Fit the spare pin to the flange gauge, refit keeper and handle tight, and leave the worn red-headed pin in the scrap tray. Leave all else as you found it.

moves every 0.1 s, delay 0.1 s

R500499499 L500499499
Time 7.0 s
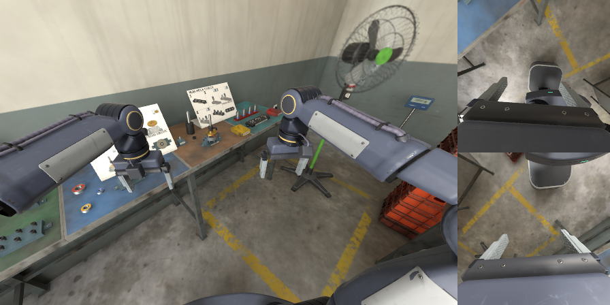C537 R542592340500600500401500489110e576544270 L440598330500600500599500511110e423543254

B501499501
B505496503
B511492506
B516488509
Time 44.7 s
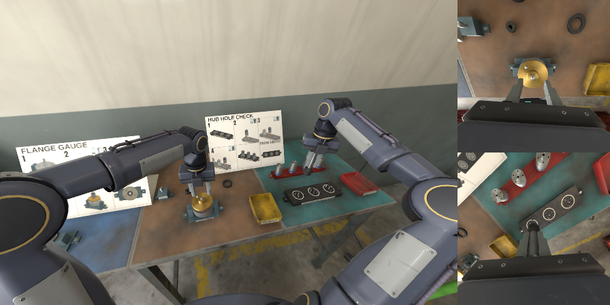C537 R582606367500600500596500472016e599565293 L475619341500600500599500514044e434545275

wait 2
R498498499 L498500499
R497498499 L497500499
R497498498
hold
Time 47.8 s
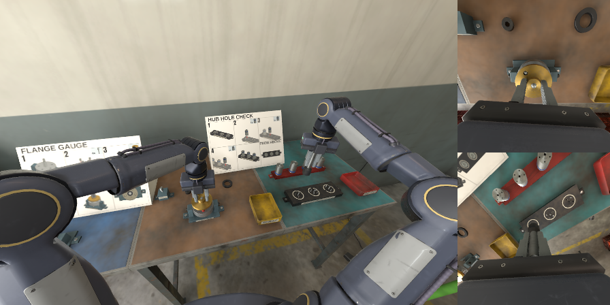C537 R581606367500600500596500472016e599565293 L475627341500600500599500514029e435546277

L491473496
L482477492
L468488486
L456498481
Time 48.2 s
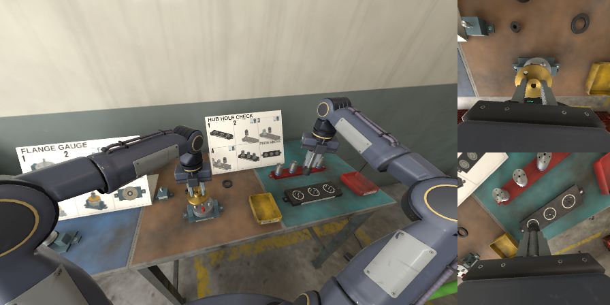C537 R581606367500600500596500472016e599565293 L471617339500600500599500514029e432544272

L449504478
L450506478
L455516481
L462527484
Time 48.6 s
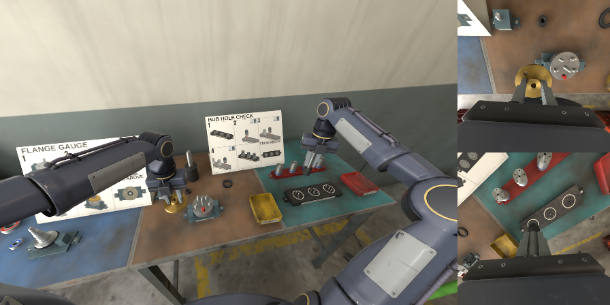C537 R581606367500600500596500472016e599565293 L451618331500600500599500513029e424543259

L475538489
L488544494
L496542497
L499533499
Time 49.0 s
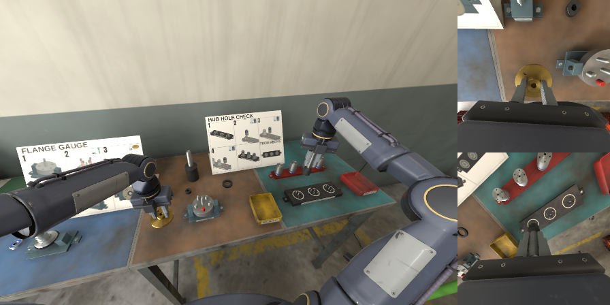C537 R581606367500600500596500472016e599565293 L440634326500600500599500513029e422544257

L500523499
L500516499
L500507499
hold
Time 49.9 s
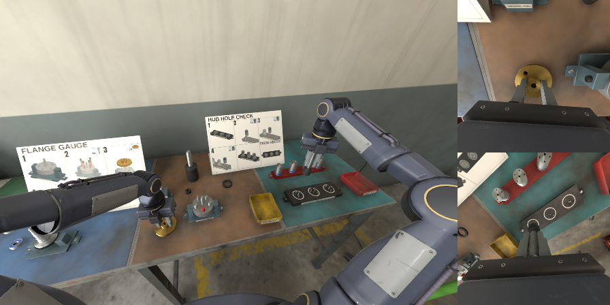C537 R581606367500600500596500472016e599565293 L440647326500600500599500513033e423545263

hold
hold
L500492499
L500480499
L500467499
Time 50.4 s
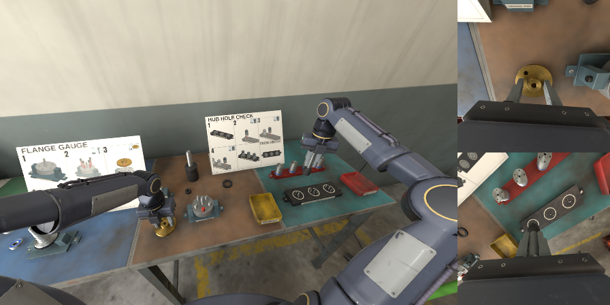C537 R581606367500600500596500472016e599565293 L440647326500600499599500513042e423544263

L500457499
L505454500500500500495
L514457501
L526466504500500500486
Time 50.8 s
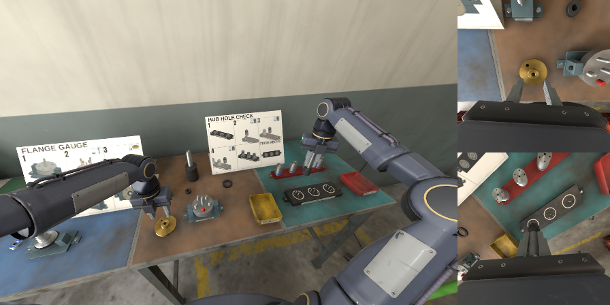C537 R581606367500600500596500472016e599565293 L441629326500600500599500514042e422543255

L538481507
L545493509500500500486
L546501509
L545503508
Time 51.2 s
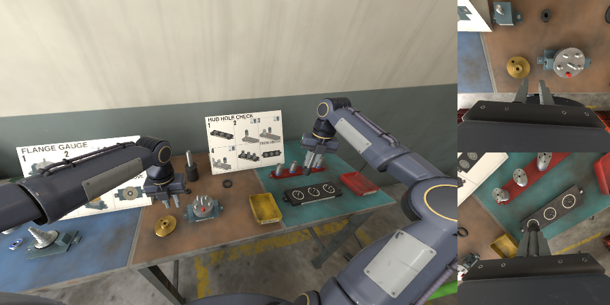C537 R581606367500600500596500472016e599565293 L455620330500600500599500514020e425543259

L539503507
L532502506
L524502504
L516501502
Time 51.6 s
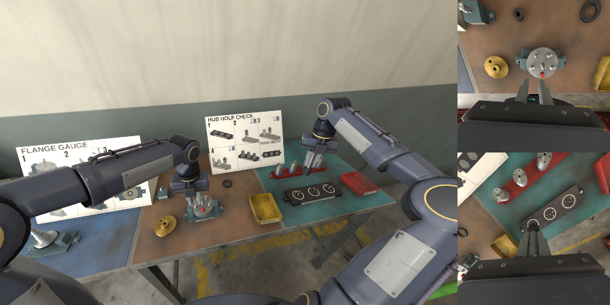C537 R581606367500600500596500472016e599565293 L472621333499600500599501514020e431544269

L506500500
hold
hold
hold
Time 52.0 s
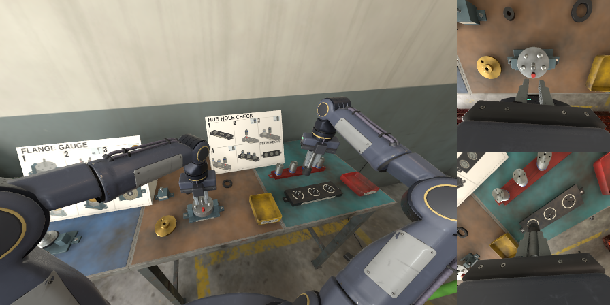C537 R581606367500600500596500472016e599565293 L477622334500600500599500514020e433544271

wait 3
L499510499
L499520499
L498524499
L498522500
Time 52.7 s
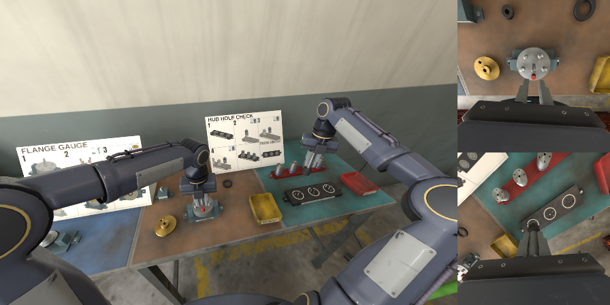C537 R581606367500600500596500472016e599565293 L476626334500600500599500514020e433544273

L499519499
L499513499
L499506499
hold
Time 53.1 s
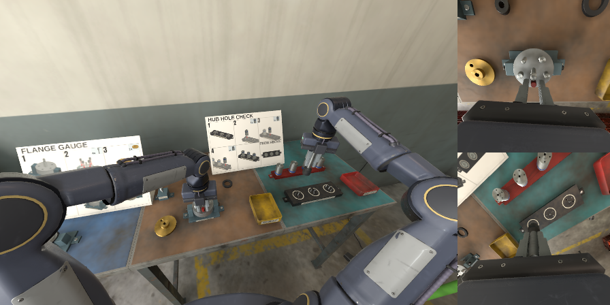C537 R581606367500600500596500472016e599565293 L476634334500600500599500514020e434545275

L499499499
L499499499500500500480
hold
hold
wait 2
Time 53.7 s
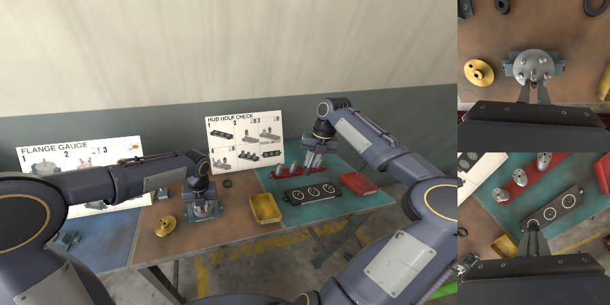C537 R581606367500600500596500472016e599565293 L476635334500600500599500514013e434545275

hold
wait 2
L499491499
L499481499
L499471499
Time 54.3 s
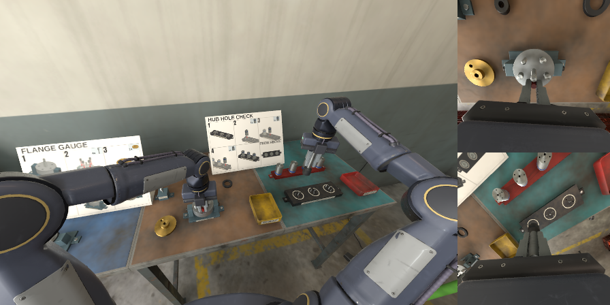C537 R581606367500600500596500472016e599565293 L476633334500600500599500514010e434545275

L499465499
L500459499
L504457499
L516465501501500500500
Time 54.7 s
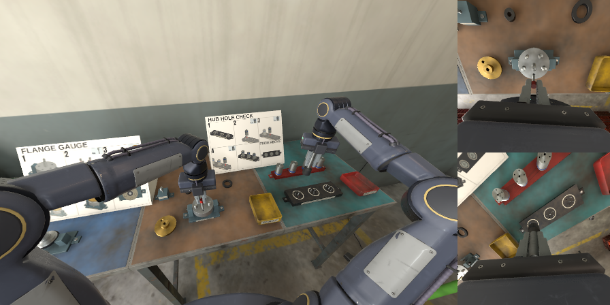C537 R581606367500600500596500472016e599565293 L476619335500600500599500514010e433544271

L529479504502500500500
L540494507504500500500
L548503509506500501500
L551508509506500501500
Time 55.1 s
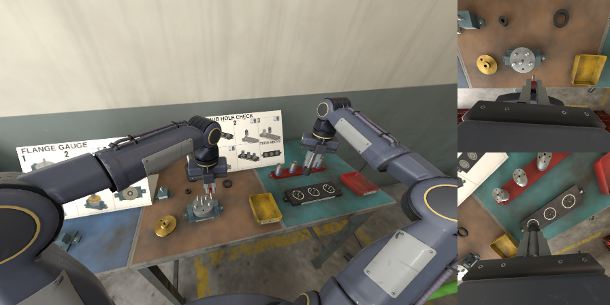C537 R581606367500600500596500472016e599565293 L488609337500600503599500514010e438544274

L550508509506500500500
L549507509507500500500
L549508509507501500500
L549512508507501500500
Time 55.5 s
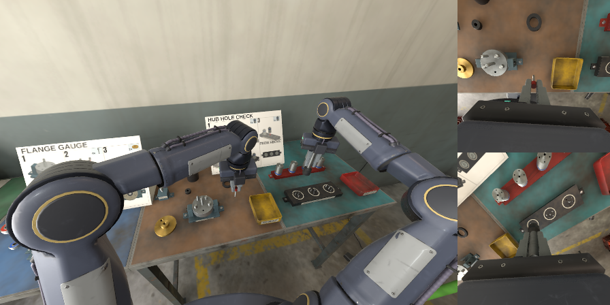C537 R581606367500600500596500472016e599565293 L509612341498599512599500514010e452547282

L546516508507500500500
L538521505507500500500
L528523503506500500500
L520522501504500500500
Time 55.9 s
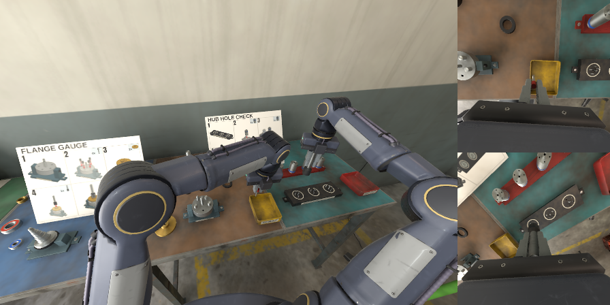C537 R581606367500600500596500472016e599565293 L529619345497598521599500514010e468551286

L513516500503500500500
L507509499
hold
hold
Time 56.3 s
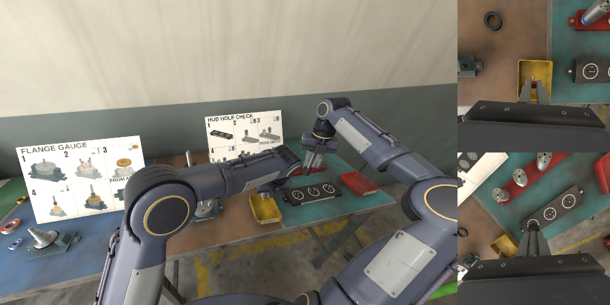C537 R581606367500600500596500472016e599565293 L536627346496597526599500513010e474554287

hold
hold
L500508500
L500516500
L500520501
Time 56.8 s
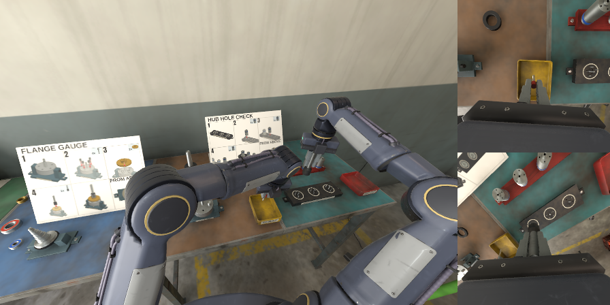C537 R581606367500600500596500472016e599565293 L536628346497597526599500513010e474554288

L501517500
L501514500
L500509500
hold
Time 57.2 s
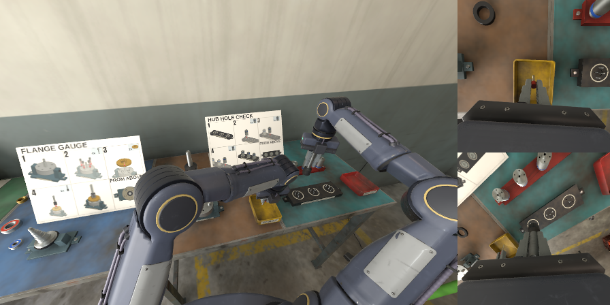C537 R581606367500600500596500472016e599565293 L537636346496597526599500513010e476556290

L499501499
hold
hold
L499500498499500500512
hold
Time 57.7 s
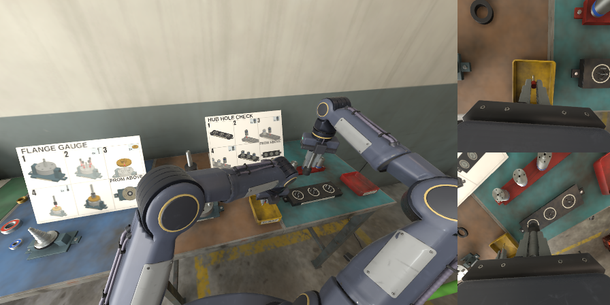C537 R581606367500600500596500472016e599565293 L537637347497597526599500513010e476557290

hold
hold
hold
hold
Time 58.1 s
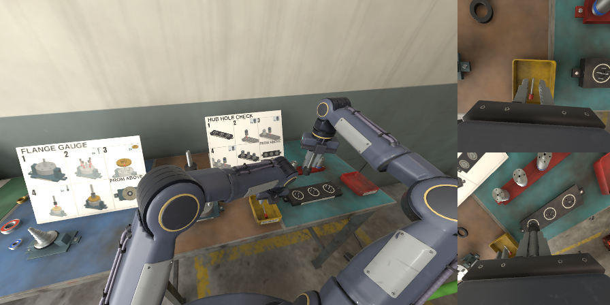C537 R581606367500600500596500472016e599565293 L537638346497597525599500513022e476557290

L499491499
L499476499
L494464500
L483461502
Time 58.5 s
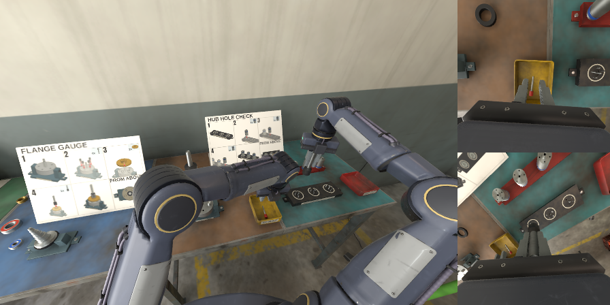C537 R581606367500600500596500472016e599565293 L537631346497597525599500513022e476556289

L469469504500498500500
L455483505499496500500
L446494506498493500500
L444499506497490499500
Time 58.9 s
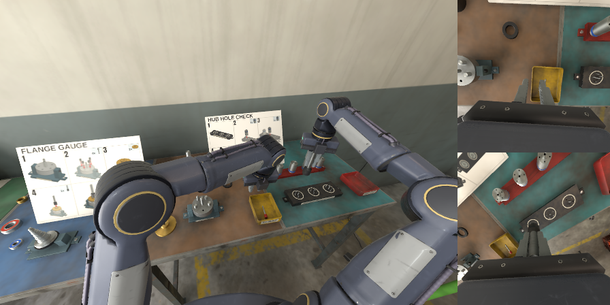C537 R581606367500600500596500472016e599565293 L522621349496597524598500517022e466551286

L444500506496488499500
L444500506496488499500
L445499505496488499500
L445499505497488499500
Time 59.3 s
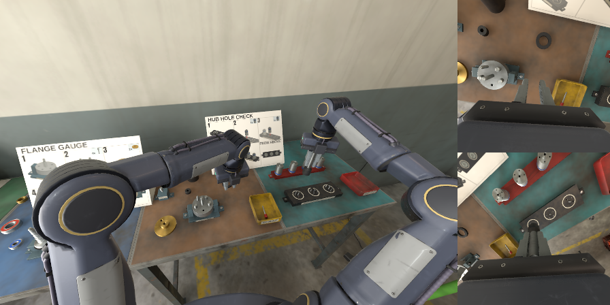C537 R581606367500600500596500472016e599565293 L499621351494598518594499534022e453547283

L445500506497489499500
L445500506497489499500
L446499506497488499500
L446499505497488498500
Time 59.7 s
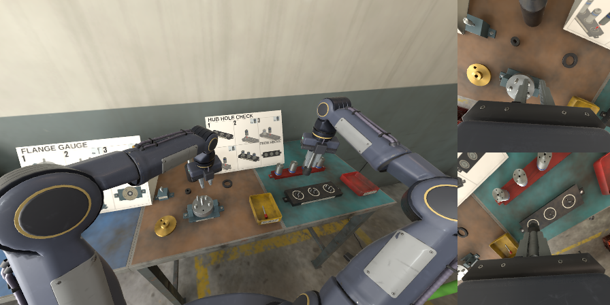C537 R581606367500600500596500472016e599565293 L475621354493599512587500550022e442546280

L446500505497489498500
L445500506497489498500
L446501506497488498500
L447502506497488498500
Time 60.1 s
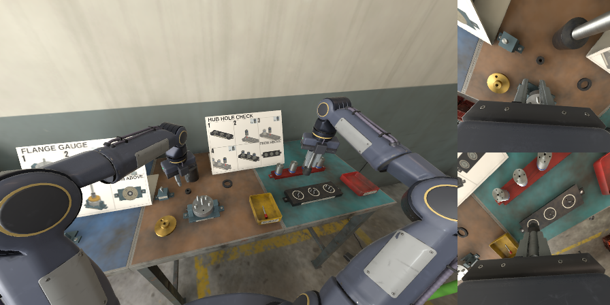C537 R581606367500600500596500472016e599565293 L452621357495600507577499564022e434547279

L451506505497489498500
L457512505498489498500
L467515503498488498500
L475514502498488497500
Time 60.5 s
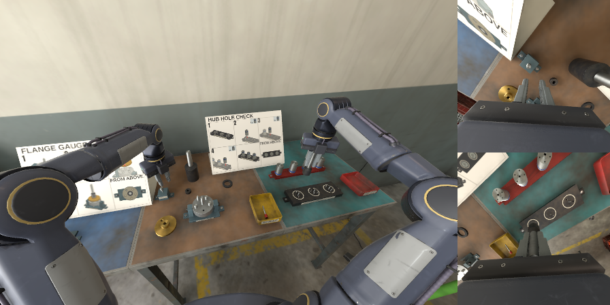C537 R581606367500600500596500472016e599565293 L432625359498600502565500576022e429549281

L484510501499491498500
L493504500
L498500499500499500500
hold
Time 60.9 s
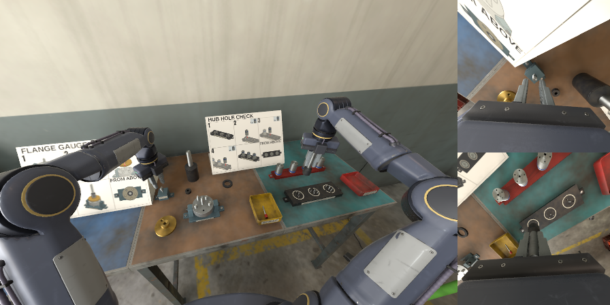C537 R581606367500600500596500472016e599565293 L426629360500600500556500583022e427551283

hold
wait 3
L500510499
L501520500e496505507
L500521500
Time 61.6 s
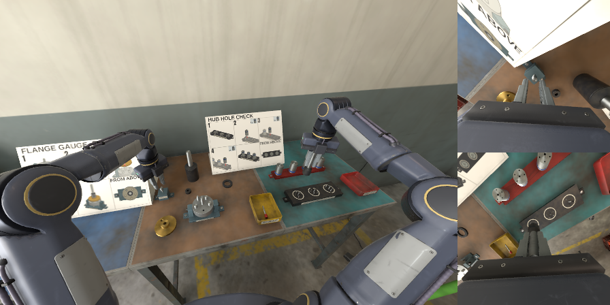C537 R581606367500600500596500472016e599565293 L427632360500600500556500583022e427551284

L500515500
L500507499
L500502499
hold
